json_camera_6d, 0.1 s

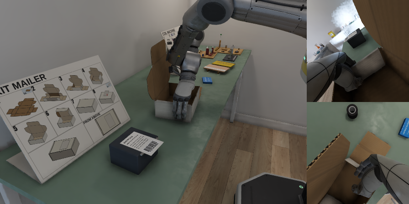R 137 -101 1098, -34 83 -45, 19 52 83, 27, tips 15 29 134, 25 72 136, 6 72 136, -12 72 131. L 107 52 952, -1 91 41, 32 -39 86, 5, tips 17 -42 133, 25 -63 135, 6 -64 135, -12 -65 131. Base. Camera 1282, 0 -89 -45
{"right": {"position": [0.137, -0.101, 1.098], "rotation": [-0.922, -0.197, 0.332, 0.187, 0.525, 0.831], "gripper": 0.027, "thumb": [0.015, 0.029, 0.134], "index": [0.025, 0.072, 0.136], "middle": [0.006, 0.072, 0.136], "ring": [-0.012, 0.072, 0.131]}, "left": {"position": [0.107, 0.052, 0.952], "rotation": [-0.946, -0.141, 0.293, 0.325, -0.389, 0.862], "gripper": 0.005, "thumb": [0.017, -0.042, 0.133], "index": [0.025, -0.063, 0.135], "middle": [0.006, -0.064, 0.135], "ring": [-0.012, -0.065, 0.131]}, "base": [0.000, 0.000, 0.000]}

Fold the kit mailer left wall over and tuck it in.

{"right": {"position": [0.137, -0.093, 1.102], "rotation": [-0.923, -0.197, 0.331, 0.182, 0.537, 0.824], "gripper": 0.034, "thumb": [0.015, 0.028, 0.134], "index": [0.028, 0.085, 0.137], "middle": [0.006, 0.072, 0.136], "ring": [-0.013, 0.082, 0.133]}, "left": {"position": [0.106, 0.057, 0.955], "rotation": [-0.946, -0.141, 0.292, 0.324, -0.389, 0.863], "gripper": 0.000, "thumb": [0.017, -0.046, 0.131], "index": [0.024, -0.060, 0.134], "middle": [0.007, -0.063, 0.134], "ring": [-0.011, -0.065, 0.131]}, "base": [0.000, 0.000, 0.000]}
